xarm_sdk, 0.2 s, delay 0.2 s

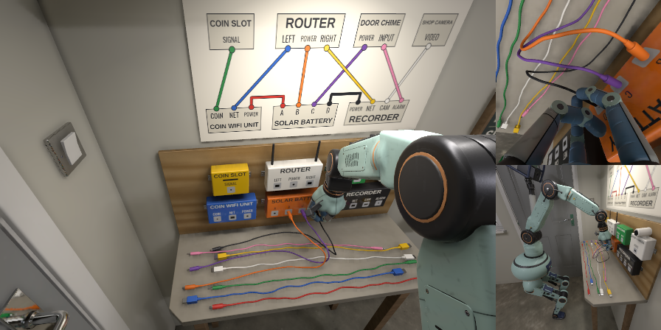R 545 -105 868, 18 -1 -98, 98 0 18, 11, tips 0 28 100, 6 1 144, -6 1 144. Base. Head -8 34. Camera 69 198 1428, 82 -11 -56, -13 -99 0
arm.set_servo_cartesian([544.6, -104.9, 868.1, 169.6, 0.4, 90.1])
arm.set_gripper_position(67)
arm.move_thumb(0.0, 27.6, 99.8)
arm.move_index(6.5, 1.1, 144.1)
arm.move_middle(-6.5, 1.0, 144.2)
base.move(0.0, 0.0, 0.0)
head.move(-7.5, 34.1)

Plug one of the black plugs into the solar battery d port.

arm.set_servo_cartesian([548.3, -106.9, 876.7, 163.0, 0.5, 90.0])
arm.set_gripper_position(115)
arm.move_thumb(0.0, 27.6, 100.3)
arm.move_index(-13.3, 0.2, 132.5)
arm.move_middle(13.2, 0.3, 132.6)
base.move(0.1, 0.0, 0.0)
head.move(-7.5, 34.2)
